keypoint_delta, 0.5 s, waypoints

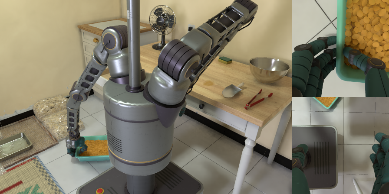R 136 884 1301, -24 91 34, 73 -6 68, 202, tips 0 -118 231, 37 115 234, 0 115 234, -37 115 234. L -585 1427 1565, -12 94 31, 99 9 9, 0, tips 0 22 231, 37 -19 234, 0 -6 234, -37 -3 232. Camera 1491, 0 49 87, 100 0 0

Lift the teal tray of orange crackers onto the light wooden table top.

R500499500t500499501i500500500m500500500r500500500 L500499500497500499497500499t500480491i500512496m500510495r500507497
